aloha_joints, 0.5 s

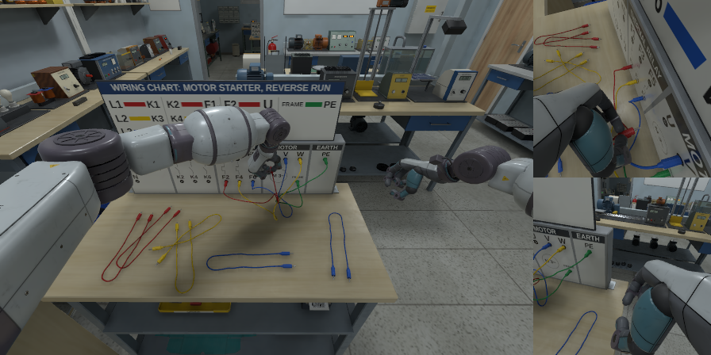R joints 88 73 -85 97 -96 36 -143, 732 -411 1019, 3 42 -91, 100 -8 0, 12, tips 24 35 133, 26 81 135, 8 54 93. L joints 98 17 -93 71 71 -82 161, 866 -22 991, 32 -48 -81, 7 -84 53, 0, tips 25 -43 133, 27 -68 136, 9 -56 78. Torso joints 531. Base. Head 0 38. Camera 161 0 1520, 79 0 -62, 0 -100 0
[1.710, 0.298, -1.621, 1.239, 1.237, -1.428, 2.803, 0.00, 0.025, -0.043, 0.133, 0.027, -0.068, 0.136, 0.009, -0.056, 0.078, 1.535, 1.282, -1.482, 1.698, -1.669, 0.627, -2.496, 0.10, 0.024, 0.035, 0.133, 0.026, 0.081, 0.135, 0.008, 0.054, 0.093, 0.531, 0.000, 0.000, 0.000, -0.001, 0.663]

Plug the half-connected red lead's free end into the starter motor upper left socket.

[1.707, 0.251, -1.612, 1.124, 1.237, -1.415, 2.765, 0.00, 0.028, -0.059, 0.125, 0.031, -0.053, 0.127, 0.009, -0.056, 0.078, 1.535, 1.281, -1.481, 1.697, -1.667, 0.627, -2.498, 0.11, 0.024, 0.035, 0.133, 0.026, 0.081, 0.135, 0.008, 0.054, 0.093, 0.531, 0.000, 0.000, 0.000, -0.001, 0.663]
